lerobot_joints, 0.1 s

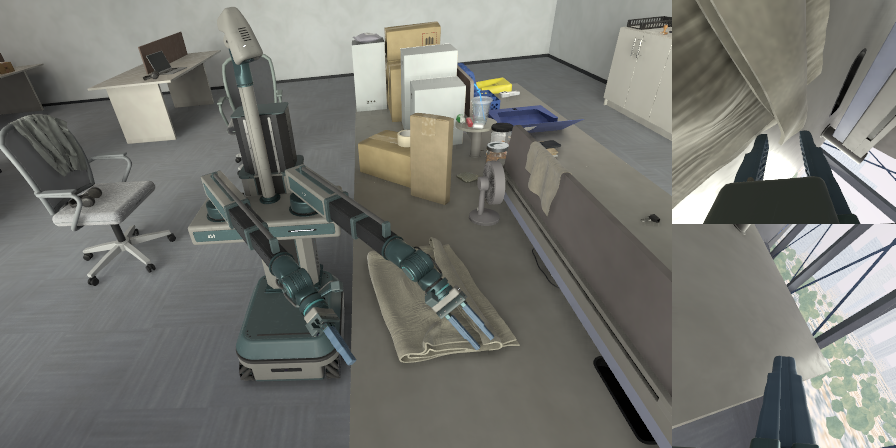R joints -34 158 155 6 -17 129, 830 356 102, 78 55 -30, 58 -45 67, 0. L joints 34 128 129 -17 -35 147, 737 678 42, 59 60 -55, -11 73 67, 32. Torso joints 435. Camera 1442 432 848, -84 -9 -53, -5 99 -10
{"right_j1.pos": -33.5, "right_j2.pos": 157.7, "right_j3.pos": 154.8, "right_j4.pos": 6.2, "right_j5.pos": -17.4, "right_j6.pos": 128.6, "right_grip.pos": 0, "left_j1.pos": 33.7, "left_j2.pos": 128.1, "left_j3.pos": 128.7, "left_j4.pos": -17.3, "left_j5.pos": -34.9, "left_j6.pos": 147.0, "left_grip.pos": 40, "t1.pos": 434.9}

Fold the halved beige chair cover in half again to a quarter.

{"right_j1.pos": -33.5, "right_j2.pos": 157.7, "right_j3.pos": 154.9, "right_j4.pos": 6.1, "right_j5.pos": -17.4, "right_j6.pos": 128.6, "right_grip.pos": 0, "left_j1.pos": 34.0, "left_j2.pos": 129.2, "left_j3.pos": 129.7, "left_j4.pos": -16.9, "left_j5.pos": -34.9, "left_j6.pos": 146.6, "left_grip.pos": 30, "t1.pos": 434.9}
